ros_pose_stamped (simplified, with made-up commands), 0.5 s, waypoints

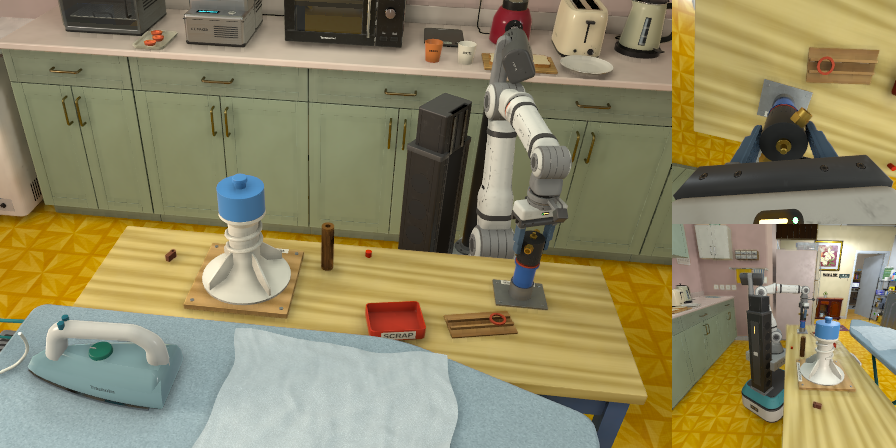R 227 -186 153, 0 0 -100, -60 -80 0, 60. Base. Camera 623 -1416 1028, -52 64 -57, 77 64 2
pose: {position: {x: 0.2267, y: -0.1860, z: 0.1526}, orientation: {x: -0.949, y: 0.314, z: -0.001, w: 0.001}}
gripper: {position: 0.0601}
base: {forward: 0.0000, left: 0.0000, turn_left: 0.000}

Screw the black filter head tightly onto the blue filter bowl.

pose: {position: {x: 0.2264, y: -0.1858, z: 0.1527}, orientation: {x: -0.949, y: 0.315, z: -0.002, w: -0.003}}
gripper: {position: 0.0991}
base: {forward: 0.0001, left: 0.0000, turn_left: 0.000}
